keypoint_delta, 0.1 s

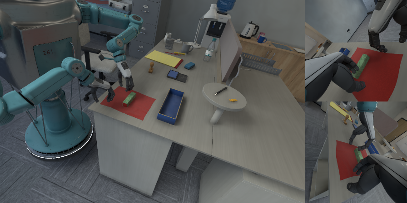R -170 514 611, 0 100 0, 91 0 42, 38, tips 15 20 124, 21 73 125, 4 73 125. L -79 501 725, 0 100 0, -73 1 69, 38, tips 15 -20 124, 21 -73 126, 4 -73 125. Base. Camera 561, 10 62 78, 99 -16 0

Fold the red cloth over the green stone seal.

R508510516505500500495500498t500500500i500501500m500500500 L483505530503499513493501492t500500500i500500500m500500500 B500500500
